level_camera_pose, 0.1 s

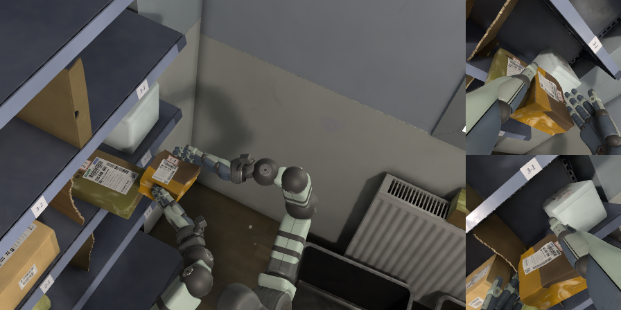R 10 1233 861, -85 11 -52, -50 16 85, 25, tips 47 87 62, 23 120 81, 4 129 86, -16 123 80. L 16 1251 824, 33 3 94, 93 -20 -32, 23, tips 47 -87 62, 23 -117 85, 4 -127 87, -14 -120 83. Camera 1715, 8 80 60, 99 -10 0
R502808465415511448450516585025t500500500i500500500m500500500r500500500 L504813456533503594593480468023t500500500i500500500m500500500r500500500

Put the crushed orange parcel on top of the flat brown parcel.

R491805464417509445447516583025t499500500m500499501r504476519 L495810458536503593592480465008i499505503m501508507r500500499
